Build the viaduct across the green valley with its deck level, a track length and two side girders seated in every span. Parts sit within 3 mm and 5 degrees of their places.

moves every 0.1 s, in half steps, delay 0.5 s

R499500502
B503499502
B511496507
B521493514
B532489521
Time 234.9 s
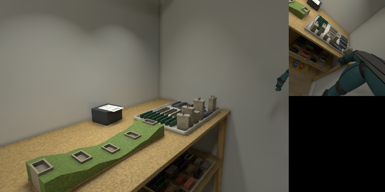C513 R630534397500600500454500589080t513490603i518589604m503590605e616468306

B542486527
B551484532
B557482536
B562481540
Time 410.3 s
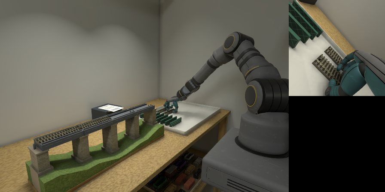C513 R541586503491599508426488566015t514519591i514558592m505536558e593494429

R423440430500500503500
R419442426500500503500
R417446424500498506500
R419448423
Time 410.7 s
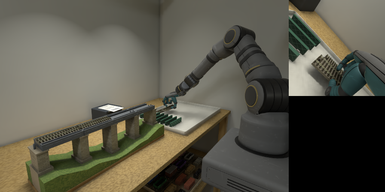C513 R537578499490599508426487566015t514519591i514557592m505536555e591489425

R420452419501498504500
R423454416501500504500
R429458410500500506500
R432460408500500506500
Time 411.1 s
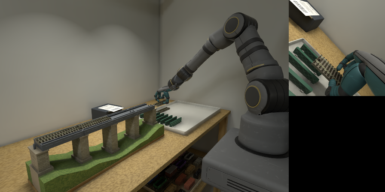C513 R523567486489599509426486566016t514519591i514557592m505537553e586480415

R439464406501498504500
R444468409501498504500
R453472415
R461478421500500503500
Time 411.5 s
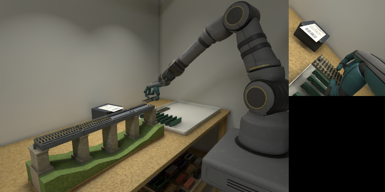C513 R508558471486598510426483565016t514519591i514557592m505537553e580474403

R465482426500500503500
R469486430500500503500
R472488433500500503500
R476490434500500503500
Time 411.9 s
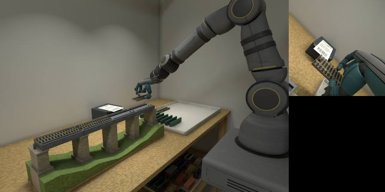C513 R497552454483598510426480565016t514519591i514557592m505537553e576471391

R476490431
R473492416503500503500
R470492399
R469496392501498504500
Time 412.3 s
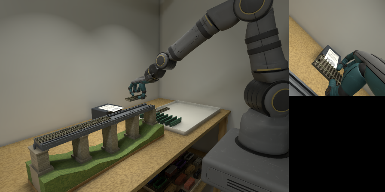C513 R491548441481598510427479565016t514519591i514557592m505537553e575470380

R472502400
R475510419
R478514436
R481514454
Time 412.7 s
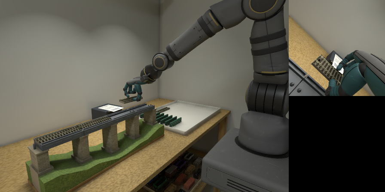C513 R486547427480597511427477565016t514519591i514557592m505537553e574470370

R485512470
R492508486
hold
R500500500
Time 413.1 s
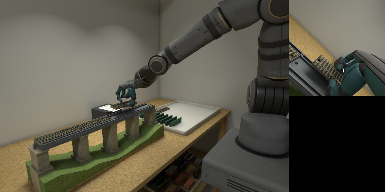C513 R481548409478597511427476564016t514519591i514557592m505537553e573474354

hold
hold
hold
hold
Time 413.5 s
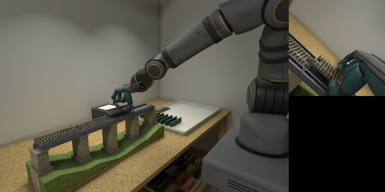C513 R479550403478597511427476564016t514519591i514557592m505537553e571477349

R501498504
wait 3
Rm499497499
hold
Rm500498500
Rm500499501
hold
hold
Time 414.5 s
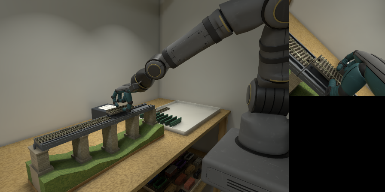C513 R479550404478597511427476564016t514519591i514557592m505537553e571476349

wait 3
R499506501501500499500
R497512500503500497500
R496514498
R499512499
R500508500
R503504503
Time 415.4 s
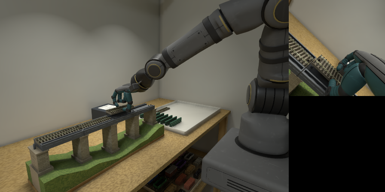C513 R479550404478597511427476564014t514519591i514557592m505534554e571476349

R503502503
R504500499
R506500497
hold
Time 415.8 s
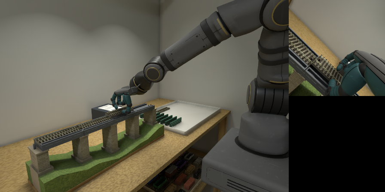C513 R478552403479597512427476564014t514519591i514557592m505534554e570478348

R501502501494500494500e501492516
R500502503489500488500e496488531
R498502504489500486500
R498500504490500487500
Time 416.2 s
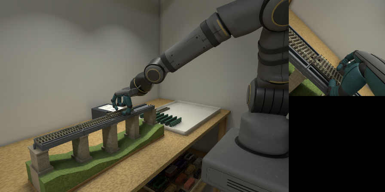C513 R478553403479597512427476564014t514519591i514557592m505534554e570478348

R497500503493500493500
R496500504
hold
hold
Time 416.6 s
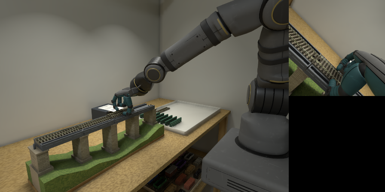C513 R479553402482598510426480564014t514519591i514557592m505534554e570477350

hold
Rt500506498i501493498
Rt500502499i500498499
Rt500499500i500501500
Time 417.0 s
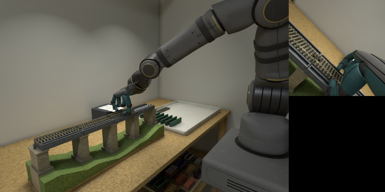C513 R479554403488599505425488565014t514519591i514557592m505534554e568476353

Rt500498500
Rt500497500i500502500
Rt499496500i499505500m500500501
Ri499506500m500501504
Rm501501506
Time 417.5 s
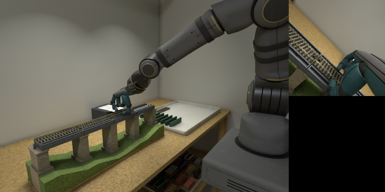C513 R478554403488599505425487565014t514519591i514558592m505534554e568476353

Rt500499499i500502499m501502506
hold
Rm500501503
hold
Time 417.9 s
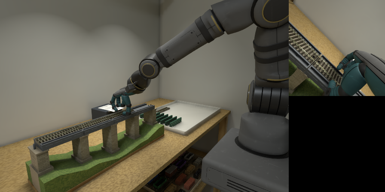C513 R478554403488599505425487565018t513516591i514560592m505534554e568476353

hold
hold
R501498501
R501486504
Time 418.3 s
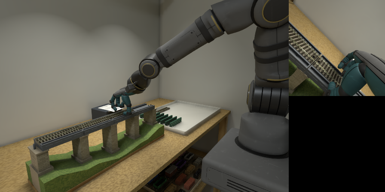C513 R478554403488599505425487565023t513514590i513564591m506536560e568476353

R504472510499500499500
R512466536
R521470563
R526478594499500499500
R525488611499500496500
R526500621499500496500
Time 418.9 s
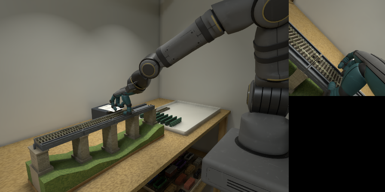C513 R478553403488599505425487565023t513514590i513564591m505536562e569476353

R528508622499502496500
R531516620497502497500
R534522620497502494500
R539528620
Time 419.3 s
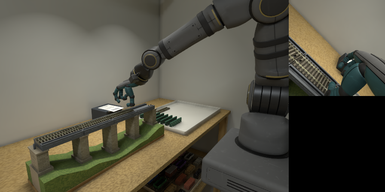C513 R482548412489599504425489565023t513514590i513564591m505536562e571473361

R545530617497500494500
R551534612
R554536609497500494500
R561540605497502494500
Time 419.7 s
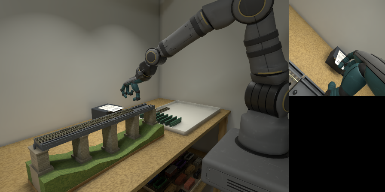C513 R487549434492600503425492565023t513514590i513564591m505536562e569472374

R564542602497502494500
R570544597
R571544592499500496500
R574544590499500496500
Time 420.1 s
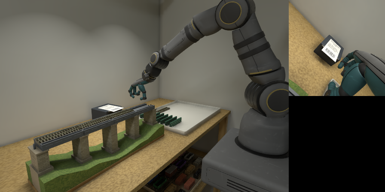C513 R494554454495600502425495566023t513514590i513564591m505536562e565474386

R576546585497500494500e501534562
R578546583e505538561
R578546580
R574544576499502499500
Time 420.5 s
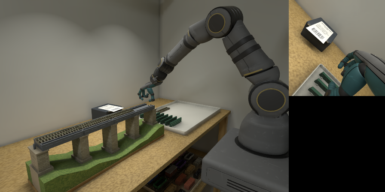C513 R505562473498600500425499566023t513514590i513564591m505536562e563479399

R567540568
R555536558
R543530548501500499500
R529522536
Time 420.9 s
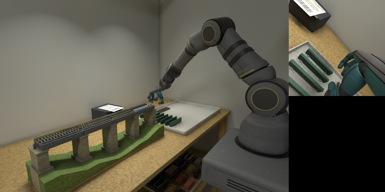C513 R519570489501600498425502566023t513514590i513564591m505536562e564485411

R519514526
R511506514
R504502507
hold
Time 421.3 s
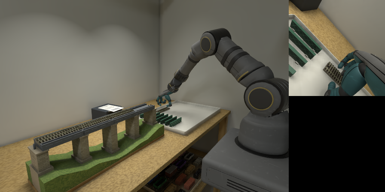C513 R532578502502600497425503567023t513514590i513564591m505536562e567492421

hold
hold
hold
hold
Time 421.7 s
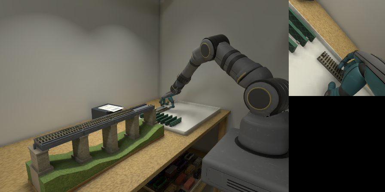C513 R537581507503600498425504566023t513514590i513564591m505536562e569496425

R499500499
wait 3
R500506500
R500514500
R500520500
R500518500
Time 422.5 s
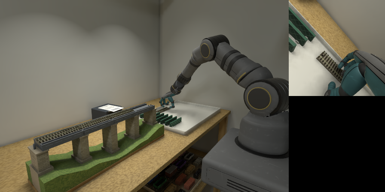C513 R536582507503600498425503566023t513514590i513564591m505536562e569497425

R500514500
R501508499
R504504496
R509504492i500500501
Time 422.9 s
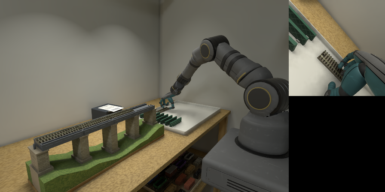C513 R536583507503600498425503567023t513514590i513564591m505536562e569497425

R513504488
R515504486
R516504485
R517502486
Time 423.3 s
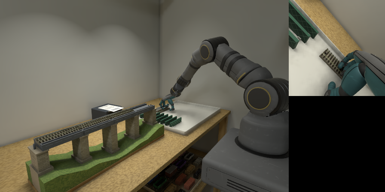C513 R536585507503600498425503566023t513514590i513564591m505536562e569498426

R513496490
R507488496
R501480499
R499476501
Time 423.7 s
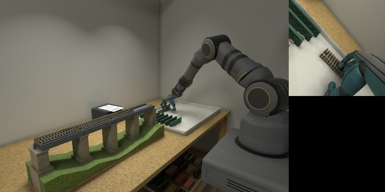C513 R538585505502600498425503567024t513514590i513565591m505536562e570496426

R491478505
R483482514501500501500
R475490521503500503500
R474498525503500503500
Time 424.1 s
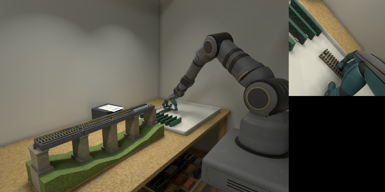C513 R540584504503600498425503567023t513514590i513564592m505536562e572494425

R475502521501500504500
R483502517
R490500510
R496500504501500501500
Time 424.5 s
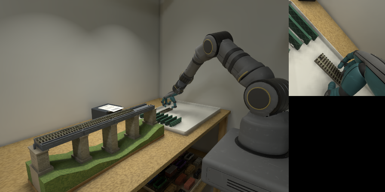C513 R539580505502600498425503566023t513514590i513564592m505536562e571493424

hold
hold
hold
R503500497
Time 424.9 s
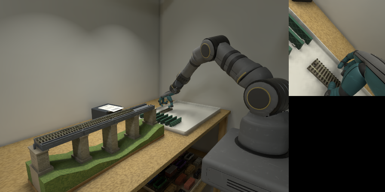C513 R534580509500600499425501566023t513514590i513564592m505536562e569497426

R507502496500498500500
R507506496
R504512499
R500518500
R500520500
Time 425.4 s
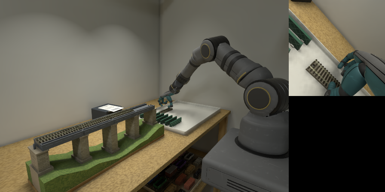C513 R534581509500600500425500566023t513514590i513564592m505536562e569497426

R500518500
R500514500
R500512500
R500508500
